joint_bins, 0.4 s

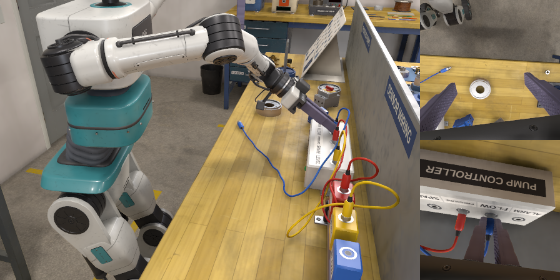R joints 102 -5 -122 75 -128 69 -70, 664 10 94, 80 -16 -58, 19 98 -1, 14. L joints 141 64 -114 99 -65 109 -145, 396 367 284, 0 0 -100, 0 100 0, 128. Torso joints 351. Base. Camera 382 -936 548, -6 88 -48, 100 7 0

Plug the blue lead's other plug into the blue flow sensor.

129 128 128 130 128 129 129 59 128 128 128 128 128 128 128 255 128 128 128 128
